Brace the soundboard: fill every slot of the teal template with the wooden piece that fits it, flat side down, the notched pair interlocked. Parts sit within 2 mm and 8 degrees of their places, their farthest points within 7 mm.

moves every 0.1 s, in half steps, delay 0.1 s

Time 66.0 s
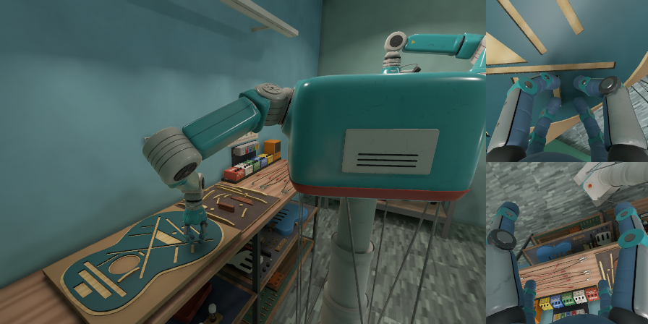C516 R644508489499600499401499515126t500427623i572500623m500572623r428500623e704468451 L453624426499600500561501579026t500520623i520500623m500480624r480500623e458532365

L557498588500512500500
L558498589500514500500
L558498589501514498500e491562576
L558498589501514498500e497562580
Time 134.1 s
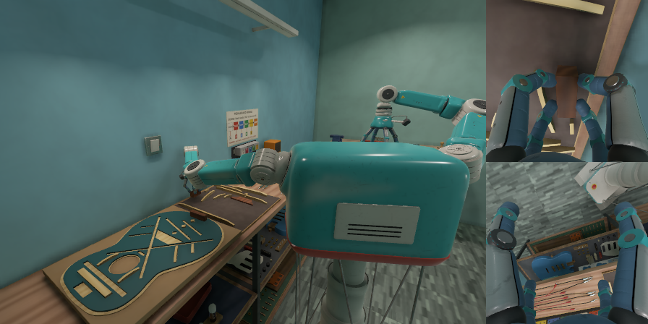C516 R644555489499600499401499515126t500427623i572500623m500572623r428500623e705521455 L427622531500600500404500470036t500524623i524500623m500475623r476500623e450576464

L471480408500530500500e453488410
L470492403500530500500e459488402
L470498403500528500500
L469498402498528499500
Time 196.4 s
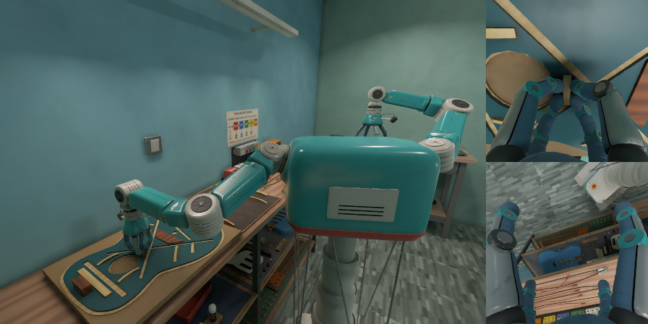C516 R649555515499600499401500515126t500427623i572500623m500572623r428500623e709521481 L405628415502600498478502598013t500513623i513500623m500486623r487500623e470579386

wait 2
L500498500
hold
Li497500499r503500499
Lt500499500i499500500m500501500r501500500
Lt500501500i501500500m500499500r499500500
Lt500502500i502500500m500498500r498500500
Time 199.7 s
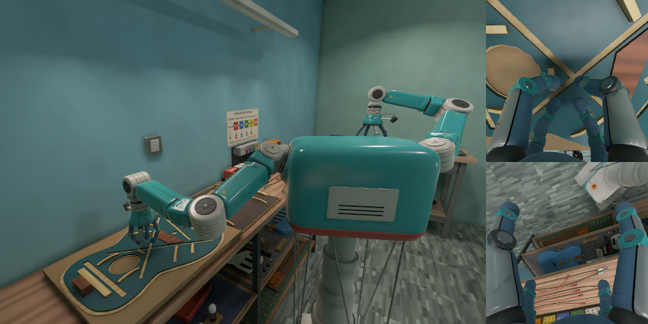C516 R649555515499600499401500515126t500427623i572500623m500572623r428500623e709520481 L409621421499600500479500598027t500520624i520500624m500480623r480500624e471579384

L557498588501502498500
L557498588e486526525
L556498589
L556498589500502500500
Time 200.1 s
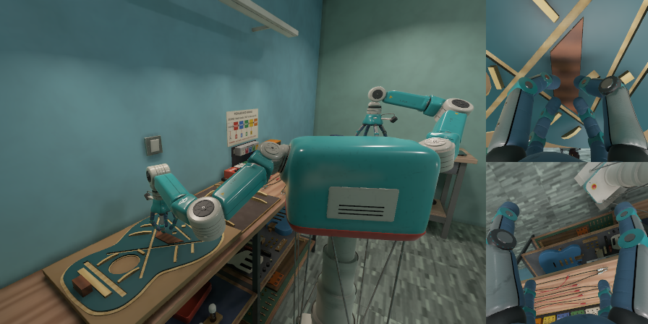C516 R649555515499600499401500515126t500427623i572500623m500572623r428500623e709520481 L421620439499600500481500598027t500520624i520500624m500480623r480500624e470583387

L557498588
L555498586501502498500e464494535
L556498589e459490542
L558498589e454486551
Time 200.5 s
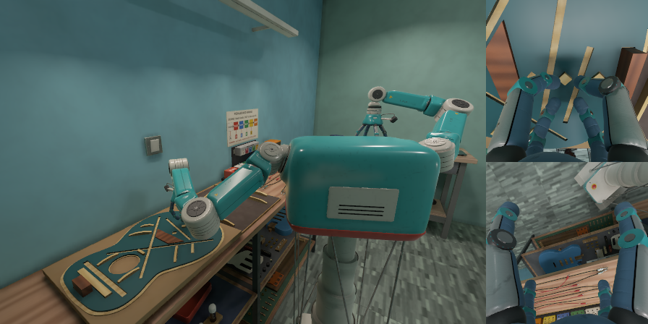C516 R649555515499600499401500515126t500427623i572500623m500572623r428500623e709521481 L433620459499600500482500598027t500520624i520500624m500480623r480500624e463585395

L558498589500502500500e451480558
L557498588e452484567
L556498589501502498500e450472573
L554498588e454472581
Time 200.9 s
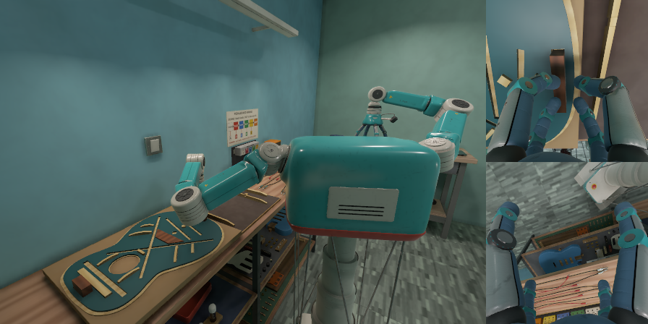C516 R649555515499600499401499515126t500427623i572500623m500572623r428500623e709520481 L446620478499600500483500599027t500520624i520500624m500480623r480500624e453581408

L557498588e457466590
L557498588501502498500e462460594
L557500588e472468604
L557502588e481474608
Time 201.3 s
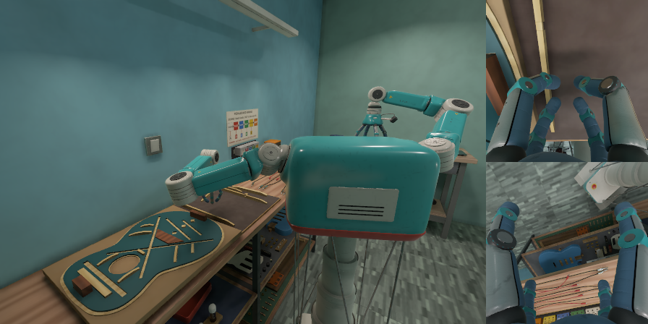C516 R649555515499600499401499515126t500427623i572500623m500572623r428500623e709521481 L458620498500600500484500599027t500520624i520500624m500480623r480500624e443573427

L557504588501502498500e490476610
L557506588e499482609
L555506584500502500500e505482604
L552504581
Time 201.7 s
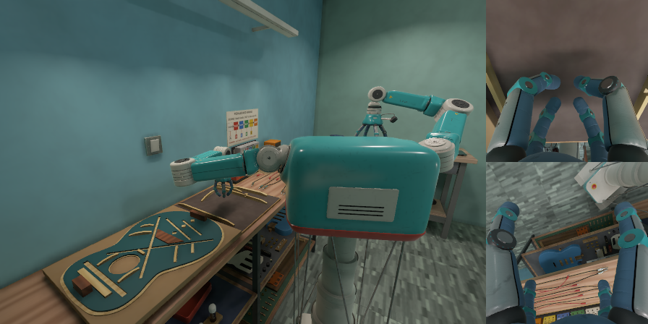C516 R649555515499600499401499515126t500427623i572500623m500572623r428500623e709521481 L471622517500600500485500599027t500520624i520500624m500480623r480500624e440568451

L550504583
L555506584501502498500
L549504574
L542502561503502500500
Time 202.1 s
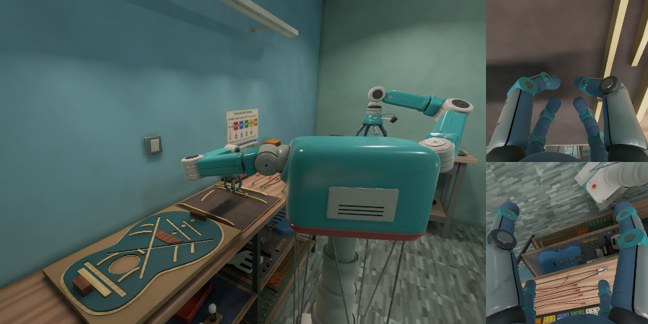C516 R649555515499600499401500515126t500427623i572500623m500572623r428500623e709521481 L482623535500600499486501599027t500520624i520500624m500480623r480500624e446572473

L527500538503502500500
L514498518
L504498505
L502498501
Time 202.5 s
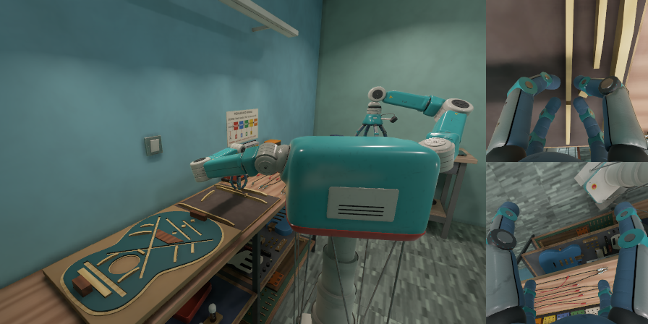C516 R649555515499600499401500515126t500427623i572500623m500572623r428500623e709521481 L488624545500600500487500599027t500520624i520500624m500480623r480500624e451577483

hold
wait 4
L500496497
hold
hold
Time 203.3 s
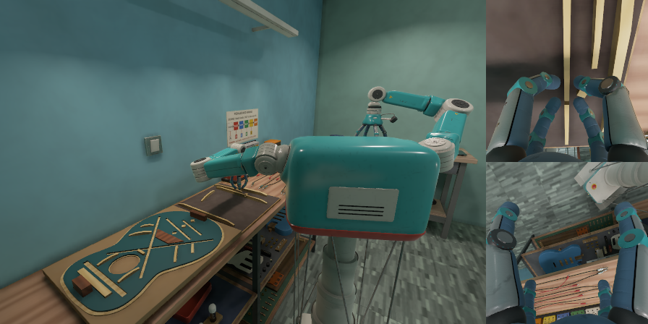C516 R649555515499600499401500515126t500427623i572500623m500572623r428500623e709521481 L489624545500600500487500599027t500520624i520500624m500480623r480500624e451577483

hold
L500508497
L500518497
L502530497500502500500
L501536498t500495500i495500500m500504500r506500500
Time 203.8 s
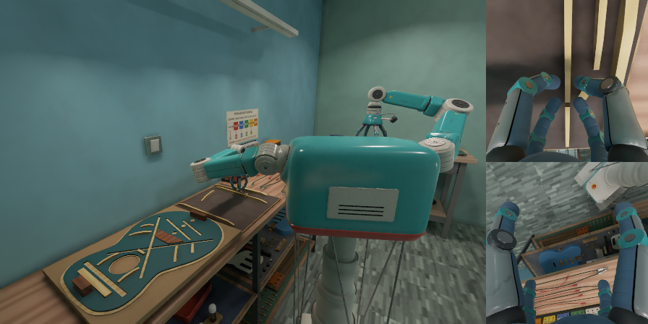C516 R649555515499600499401500515126t500427623i572500623m500572623r428500623e709521481 L489626545500600500487500599027t500520624i520500624m500480623r480500624e451578483

L501528498t500494500i494500500m500505500
L501516498t500494500i494500500m500505500r507500500
Lt500494499i493500499m500506499r507500499
Lt500494499i493500499m500506499r507500499
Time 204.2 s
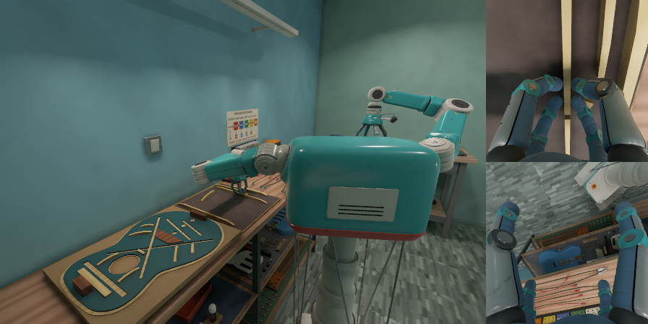C516 R649555515499600499401500515126t500427623i572500623m500572623r428500623e709521481 L489633545500600500488500599018t500515624i515500624m500484623r484500624e452581482

Lt500499500i498500499m500505500r503500499
Lt500498499i495500498m500503499r505500498
Lt500497498i495500497m500503498r505500497
L498498499
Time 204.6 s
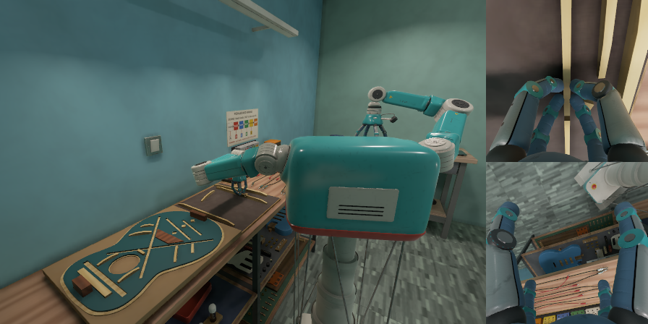C516 R649555515499600499401499515126t500427623i572500623m500572623r428500623e709521481 L489633545500600500488500599013t500513624i514500624m500487624r487500624e452581482

hold
hold
L500492497
L498484496
L491466486500504500500
